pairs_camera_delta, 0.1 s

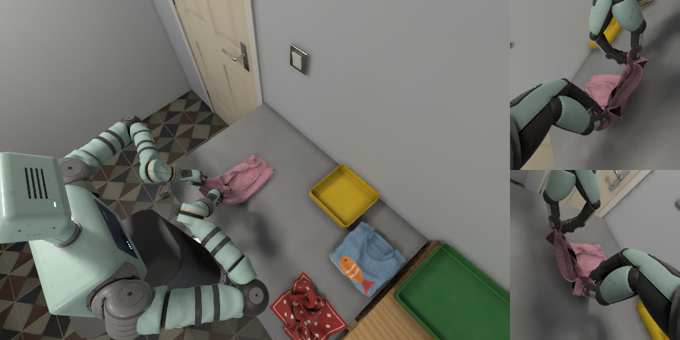R -143 124 928, 14 42 90, 37 -86 35, 0, tips 15 36 103, 18 48 105, 4 48 105. L -218 56 974, 20 44 88, -93 37 3, 0, tips 14 -36 103, 16 -49 105, 3 -46 104. Base. Camera 983, -11 -47 -88

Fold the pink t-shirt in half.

R: position x=+1 y=-12 z=-16 thumb thumb_x=+2 thumb_y=+22 thumb_z=-11 index index_x=-1 index_y=-18 index_z=-8 middle middle_x=+0 middle_y=-8 middle_z=-4 | L: position x=+1 y=-13 z=-16 rotation rx=+0.0 ry=-0.1 rz=-0.1 thumb thumb_x=+2 thumb_y=-22 thumb_z=-11 index index_x=+1 index_y=+18 index_z=-8 middle middle_x=+1 middle_y=+6 middle_z=-3 | base forward=+0 left=+0 turn_left=+0.0
